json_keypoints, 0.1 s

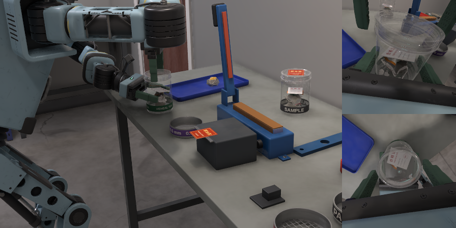R 387 -252 123, -1 0 -100, -68 -74 1, 96. L 390 -258 54, 53 -82 -21, -84 -55 0, 81. Base. Camera -311 -1431 527, 49 79 -37, 83 -55 -6
{"right": {"points": [389.0, -251.9, 243.1, 426.7, -209.1, 122.6, 348.1, -295.0, 123.7]}, "left": {"points": [325.5, -159.7, 78.8, 347.4, -285.5, 53.9, 431.8, -230.5, 53.8]}, "base": [0.0, 0.0, 0.000]}

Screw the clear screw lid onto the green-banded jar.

{"right": {"points": [388.7, -251.1, 243.1, 402.9, -195.9, 122.6, 371.9, -308.1, 123.7]}, "left": {"points": [325.3, -160.0, 77.2, 349.3, -284.3, 52.2, 429.0, -232.5, 51.7]}, "base": [0.0, -0.2, 0.000]}
